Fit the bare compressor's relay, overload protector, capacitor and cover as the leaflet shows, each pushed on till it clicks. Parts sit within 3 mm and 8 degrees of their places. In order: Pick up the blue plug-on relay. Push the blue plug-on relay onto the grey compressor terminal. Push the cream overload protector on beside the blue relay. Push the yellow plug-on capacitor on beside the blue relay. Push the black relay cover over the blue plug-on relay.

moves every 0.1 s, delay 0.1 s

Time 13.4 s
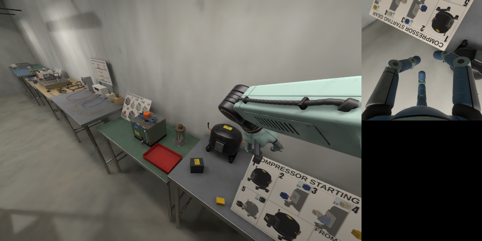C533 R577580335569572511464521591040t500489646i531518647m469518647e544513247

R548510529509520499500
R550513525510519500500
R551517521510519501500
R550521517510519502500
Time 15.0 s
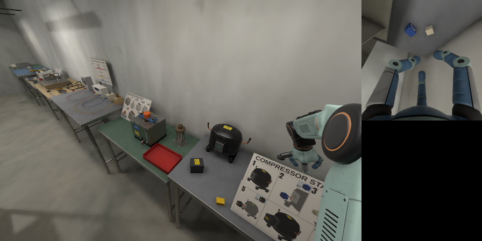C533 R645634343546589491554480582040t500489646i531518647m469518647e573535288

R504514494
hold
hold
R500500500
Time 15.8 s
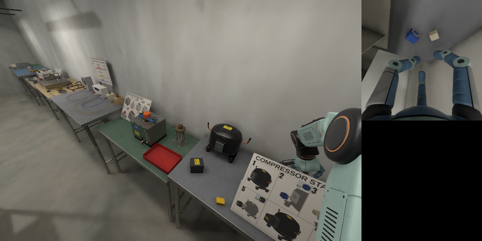C533 R646641341543590490563478574040t500489646i531518647m469518647e575538290

R498515498509535498500
R499513498510538497500
R500511498510539496500
R500509499509539494500
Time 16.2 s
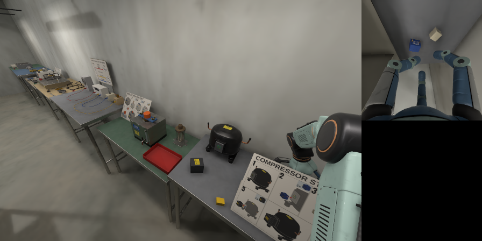C533 R646647340538590481590468528040t500489646i531518647m469518647e578543295

R501508499508538494500
R501509499508538493500
R501510499508538492500
R501512500507537491500
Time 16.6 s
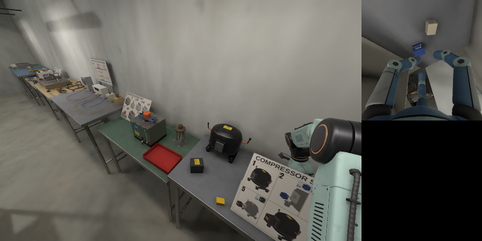C533 R646651339533590471586459470040t500489646i531518647m469518647e581549299

R501512501506535491500
R501511500504529493500
R500508500503521495500
R500505500502511497500
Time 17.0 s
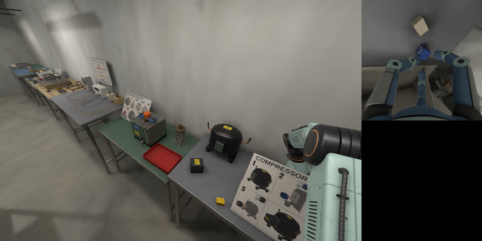C533 R646656339528589464557455432040t500489646i531518647m469518647e584555302

hold
hold
R500499500500500500500
R500501499
R502507497500500499500
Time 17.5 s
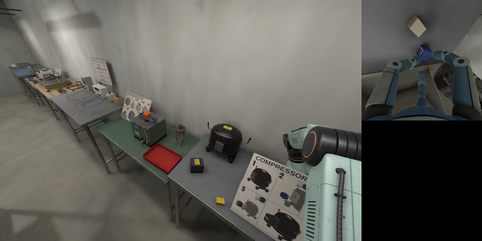C533 R646657339527589463552454428040t500489646i531518647m469518647e584556302

R504513494499500499500
R505517492
R505518492
R505516493
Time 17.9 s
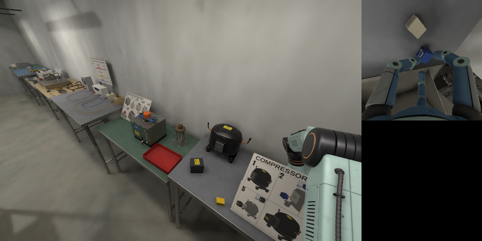C533 R648663336528588463552453428040t500489646i531518647m469518647e586558303

R505514494500499499500
R503508497
R500502499500500500500
hold
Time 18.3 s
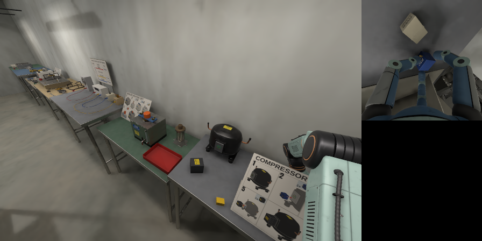C533 R649667334529588463552453429040t500489646i531518647m469518647e588560303

R500500500
Ri492495500m508495500
Ri490494501m510494501
Ri489493500m511493500
Ri489494499m511494499
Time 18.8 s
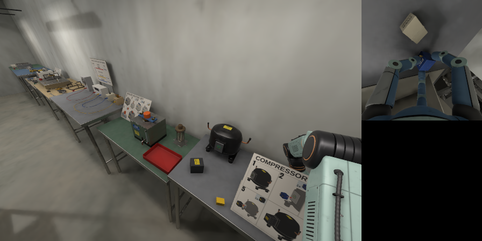C533 R649667334529588463552453429029t500488646i524514648m476514648e588560303

Ri487493498m513493498
Ri486493497m514493497
Ri486493496m514493496
hold
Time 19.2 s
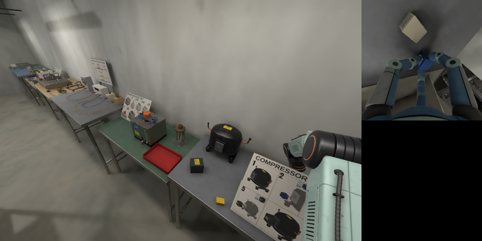C533 R649667334529588462552453429026t500488647i522511650m477511649e588560303

Ri486495496
Rm514495496
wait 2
R500494501
R500486501
R500482500
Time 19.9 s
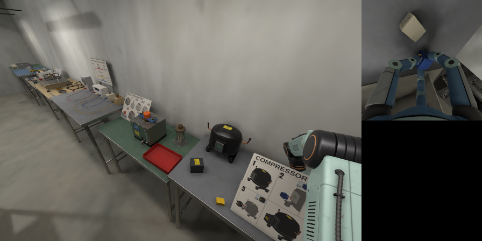C533 R649664334529588463552453429025t500487647i522510650m477510650e587558302

R499483499
R500490500
R500497500
hold
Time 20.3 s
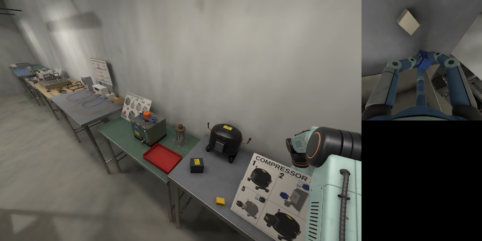C533 R649659334529588463552453428025t500487647i522510650m477510650e586555301

hold
R493491505501495502500
R484481510501489504500
R474474516501486504500
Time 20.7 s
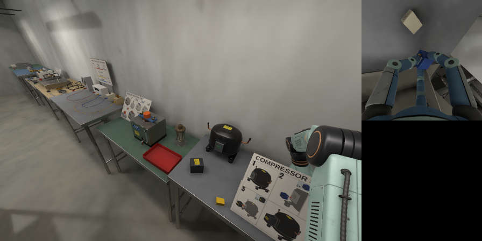C533 R646655336529589466559455433025t500487647i522510650m477510650e583552300

R467473520502486505500
R463473523502486505500
R462473523501485505500
R461474524501485504500
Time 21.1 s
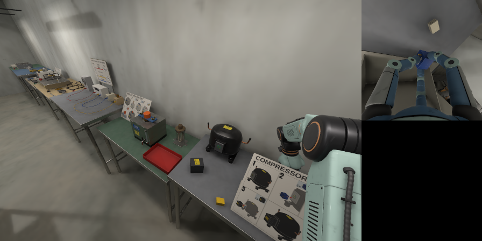C533 R630644346530592474575461447025t500487647i522510650m477510650e573543297

R461475523501485504500
R460475523502484504500
R460476522502483504500
R459478521502482503500
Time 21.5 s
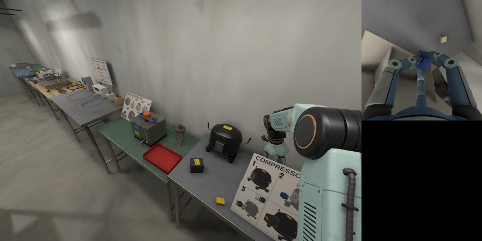C533 R613633357530594484588466466025t500487647i522510650m477510650e563537294

R458480521502482503500
R456481520502480503500
R455484519502478502500
R454488517502478502500
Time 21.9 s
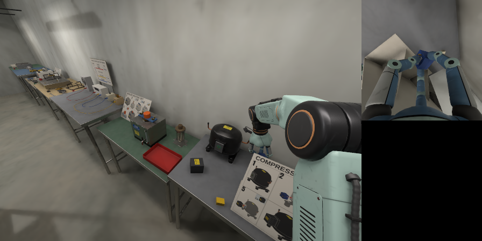C533 R594625366530595496595469493025t500487647i522510650m477510650e555532291

R452492515502476501500
R451498513503475500500
R450503510503475499500
R451510507503475499500
